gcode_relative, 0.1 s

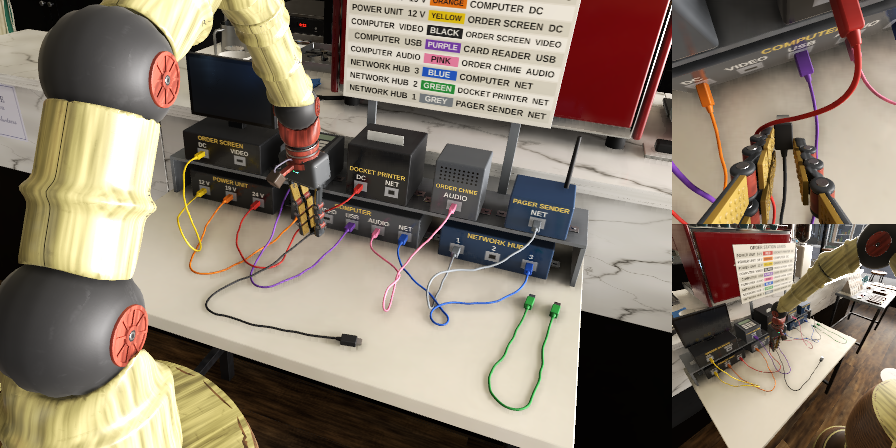R 633 326 66, 19 2 -98, 14 -99 0, 19. Base. Camera -83 -434 682, 62 60 -51, 71 -70 3

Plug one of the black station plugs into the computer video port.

G91 G1 X9.5 Y6.4 Z0.3 A0.1 B0.2 C3.7 S0.2
